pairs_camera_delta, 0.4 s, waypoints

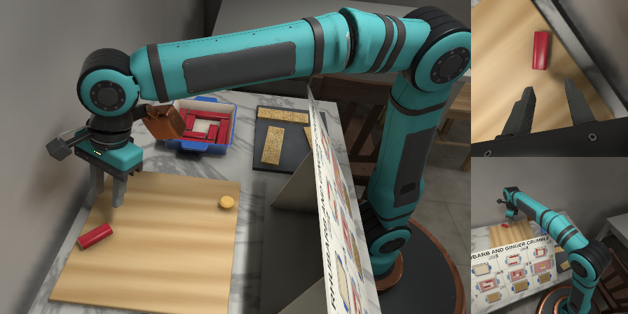R -236 69 647, -21 81 55, -86 -42 28, 38. Base. Camera 606, 7 -72 -69

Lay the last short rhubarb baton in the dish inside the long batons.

position x=-23 y=+49 z=-15 rotation rx=-3.2 ry=+12.8 rz=+11.1 | base forward=+0 left=+0 turn_left=+0.0
